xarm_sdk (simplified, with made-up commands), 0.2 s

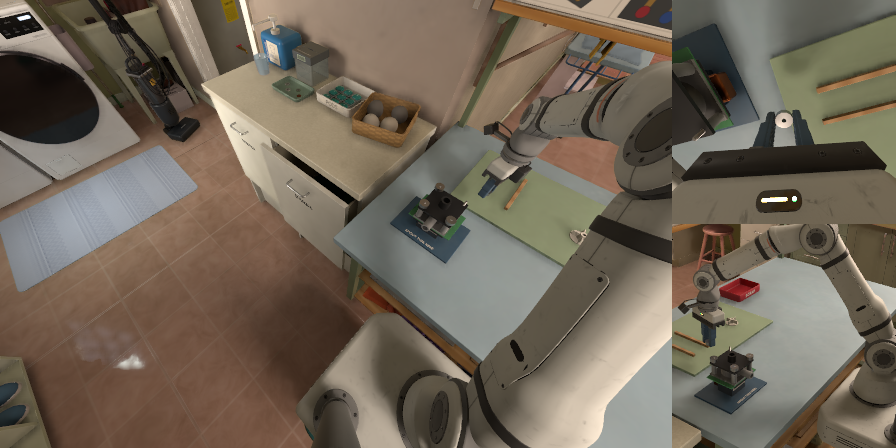R 585 193 101, -1 0 -100, 98 -21 0, 24. Base. Camera -26 198 626, 38 37 -85, 69 -72 0
arm.set_servo_cartesian([584.7, 192.6, 100.9, -179.7, 0.2, 78.1])
arm.set_gripper_position(185)
base.move(0.0, 0.0, 0.0)

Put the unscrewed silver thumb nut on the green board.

arm.set_servo_cartesian([595.4, 190.2, 81.7, -179.9, -0.3, 54.6])
arm.set_gripper_position(156)
base.move(0.1, 0.0, 0.0)
